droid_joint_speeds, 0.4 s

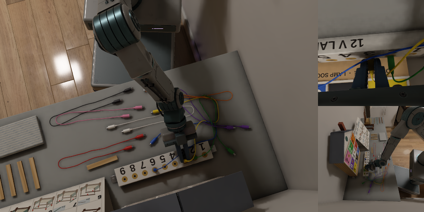R joints -7 49 22 116 20 -40 153, 636 243 44, 77 25 -58, -31 95 -1, 10. Torso joints 488. Camera 726 166 1309, -21 -1 -98, -3 100 -1

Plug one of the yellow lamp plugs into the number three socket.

[0.00, -0.07, 0.00, 0.03, 0.03, 0.03, 0.00, 1.00, -0.001]
